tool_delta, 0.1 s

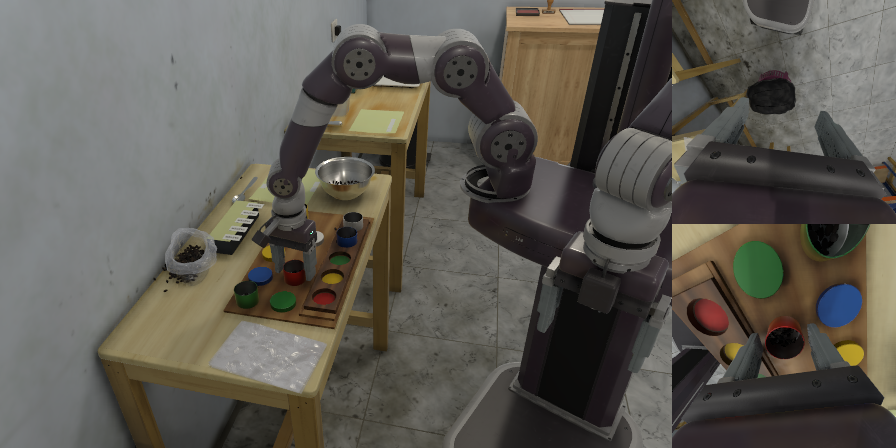R -118 721 917, 0 100 0, -91 0 42, 64. L 280 475 456, 0 100 0, 77 0 -63, 94. Base. Camera 755, -2 55 83, 100 4 0

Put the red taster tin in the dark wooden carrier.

R500500500500500500460 L500500500 B500500500
